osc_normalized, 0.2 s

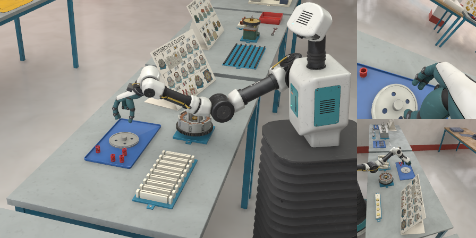R 727 -230 110, 10 12 -99, 78 -63 0, 47, tips 15 16 125, 23 78 125, 6 78 125, -10 40 66, -21 39 60. Base. Camera 723 1578 1054, -11 -88 -47, -99 12 1

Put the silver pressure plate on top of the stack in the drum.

[0.024, -0.011, -0.141, -0.117, 0.096, 0.045, 0.02, 0.000, 0.000, 0.000, 0.000, 0.000, 0.000, 0.000, 0.000, 0.000, 0.000, 0.000, 0.000, 0.000, 0.000, 0.000, 0.000, 0.000, 0.000]
